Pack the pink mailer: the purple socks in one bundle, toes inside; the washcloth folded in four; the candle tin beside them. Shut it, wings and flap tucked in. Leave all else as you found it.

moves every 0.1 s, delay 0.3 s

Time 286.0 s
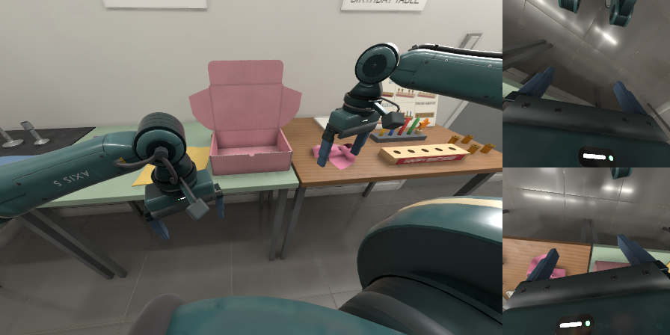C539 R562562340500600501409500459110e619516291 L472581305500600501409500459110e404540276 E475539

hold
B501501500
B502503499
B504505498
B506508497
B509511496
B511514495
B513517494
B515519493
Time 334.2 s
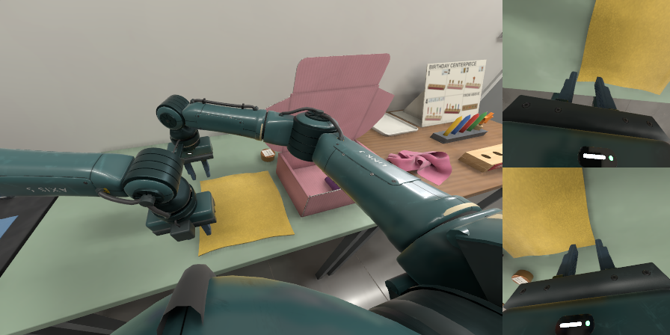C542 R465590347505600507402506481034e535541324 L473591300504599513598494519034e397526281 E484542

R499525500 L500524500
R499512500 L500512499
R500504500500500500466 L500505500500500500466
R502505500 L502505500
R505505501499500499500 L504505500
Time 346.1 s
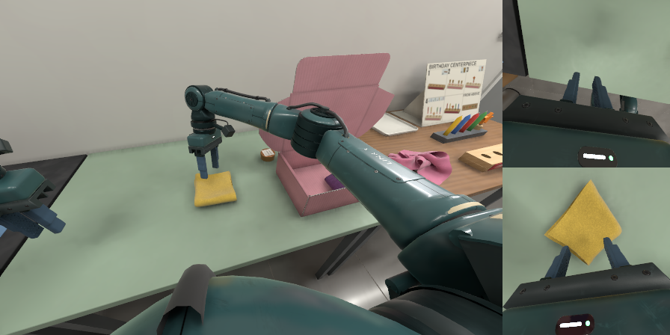C542 R472588348498597475464476410062e537540325 L407572294500600500597500525025e369526229 E484542

R502500493507530496500
R503500493507530496500
R503500493507530496500e508495501
R503500493507530496500e505493501
R503500494506528496500e500493501
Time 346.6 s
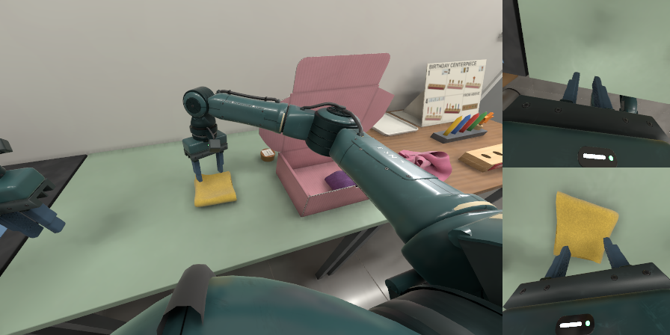C542 R473588345496599489420490441062e545540326 L407572294500600500597500525025e368526229 E484542

R502500496504518497500
hold
R500499500500501500500
hold
R500503501e500498500 Le500494500
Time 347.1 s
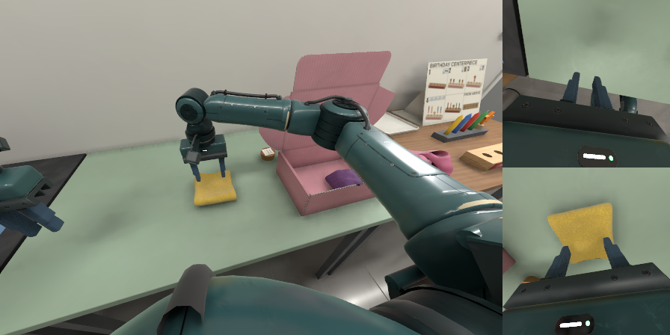C542 R474586342500600500402500480062e547537327 L407570294500600500597500525025e369526229 E484542

R501518505500502500500e500504500
R503533509500505500500
R503537507
R501528504
R500516500
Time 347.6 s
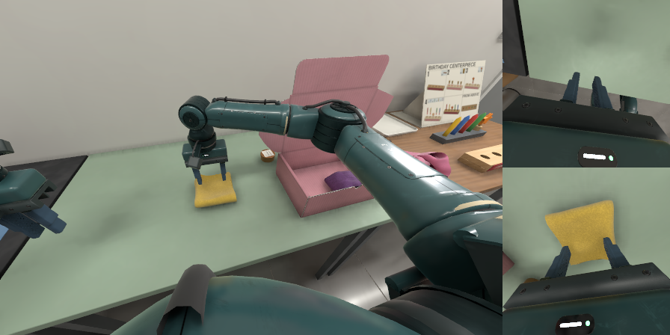C542 R474593343500600500402500482062e547538327 L407572294500600500597500525025e368526229 E484542

hold
R501506500500500500490
R501506500500500500490
R500505500500500500490
R500505500499500499490
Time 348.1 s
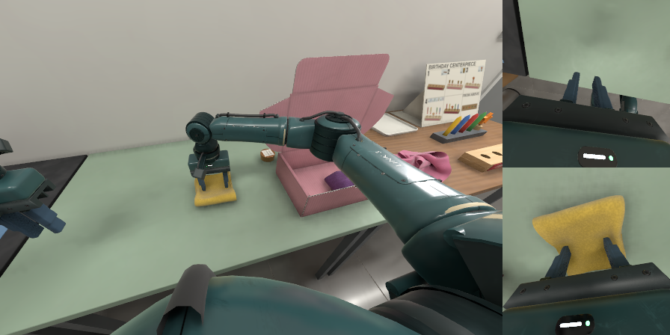C542 R475601345500600500401500484062e547544327 L407572294500600500597500525025e368526229 E484542

R501506500499500499490
R501506499499500500490
R501506499500500500490
R501506500500500500490
R501505500499500499490
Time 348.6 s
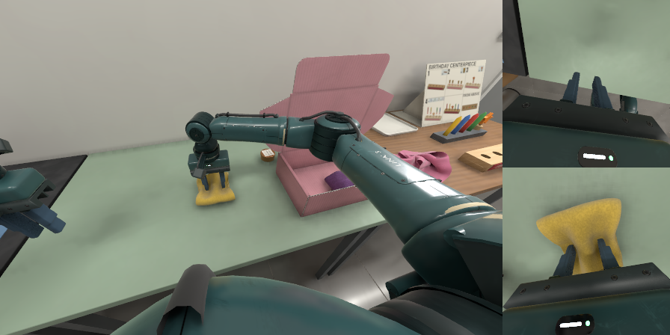C542 R475601345500600500401500484038e547544327 L407572294500600500597500525025e368526229 E484542

R501506500499500499490
R500506499500500500490
R501506500500500500490
R501506500499500500490
R501506500499500499491
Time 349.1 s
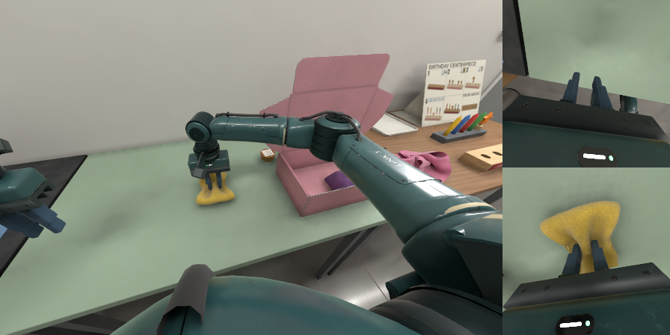C542 R475601345500600500401500484021e547544327 L407572294500600500597500525025e368526229 E484542

R501503500500500499491
R501487500500500500491
R502469501
R507458501500499500492
R513456501500498500492e512477503
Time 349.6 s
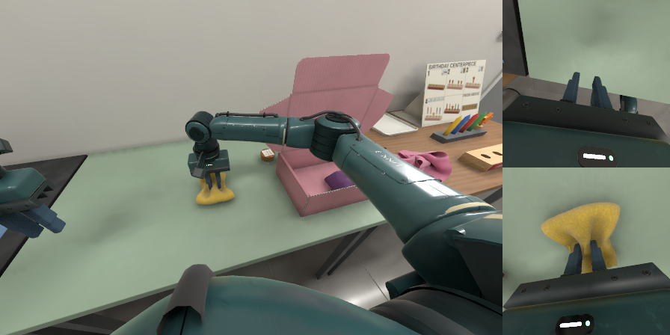C542 R475600345500600500401500484016e547544327 L407572294500600500597500525025e368526229 E484542

R522460502500497500492e519478502
R529464503500496500500e527481501
R533467504499496499500e527485500
R531468503499496499500e527486498
R519479502500497500500
